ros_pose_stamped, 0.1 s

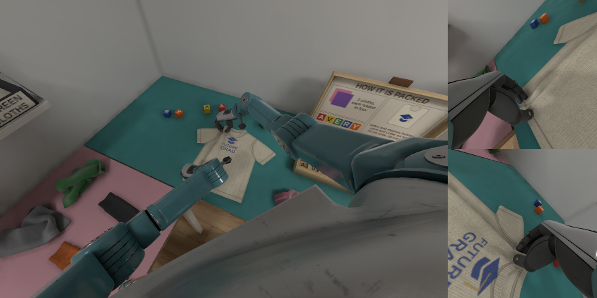R 595 -275 794, 0 1 -100, 77 64 1, 10, tips 16 36 122, 21 60 124, 4 63 124. L 408 -53 796, 0 0 -100, -82 -57 0, 25, tips 15 -28 124, 21 -67 125, 4 -68 125. Base. Head -26 56. Camera 108 -31 1426, 51 -25 -83, -44 -90 0
right_pose: {position: {x: 0.5954, y: -0.2748, z: 0.7942}, orientation: {x: -0.425, y: -0.905, z: -0.004, w: 0.001}}
right_gripper: {position: 0.0101}
right_thumb: {thumb_x: 0.0155, thumb_y: 0.0361, thumb_z: 0.1225}
right_index: {index_x: 0.0205, index_y: 0.0595, index_z: 0.1238}
right_middle: {middle_x: 0.0042, middle_y: 0.0629, middle_z: 0.1243}
left_pose: {position: {x: 0.4084, y: -0.0528, z: 0.7956}, orientation: {x: -0.885, y: 0.466, z: -0.001, w: 0.002}}
left_gripper: {position: 0.0249}
left_thumb: {thumb_x: 0.0155, thumb_y: -0.0280, thumb_z: 0.1238}
left_index: {index_x: 0.0209, index_y: -0.0674, index_z: 0.1251}
left_middle: {middle_x: 0.0043, middle_y: -0.0684, middle_z: 0.1247}
base: {forward: 0.0000, left: 0.0000, turn_left: 0.000}
head: {pan: -0.460, tilt: 0.972}

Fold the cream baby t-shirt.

right_pose: {position: {x: 0.5943, y: -0.2756, z: 0.7903}, orientation: {x: -0.425, y: -0.905, z: -0.001, w: 0.002}}
right_gripper: {position: 0.0268}
right_thumb: {thumb_x: 0.0150, thumb_y: 0.0250, thumb_z: 0.1245}
right_index: {index_x: 0.0216, index_y: 0.0682, index_z: 0.1258}
right_middle: {middle_x: 0.0042, middle_y: 0.0672, middle_z: 0.1249}
left_pose: {position: {x: 0.4084, y: -0.0525, z: 0.7933}, orientation: {x: -0.885, y: 0.466, z: 0.001, w: 0.001}}
left_gripper: {position: 0.0000}
left_thumb: {thumb_x: 0.0186, thumb_y: -0.0583, thumb_z: 0.1115}
left_index: {index_x: 0.0199, index_y: -0.0478, index_z: 0.1179}
left_middle: {middle_x: 0.0043, middle_y: -0.0571, middle_z: 0.1212}
base: {forward: -0.0001, left: -0.0001, turn_left: 0.000}
head: {pan: -0.458, tilt: 0.973}
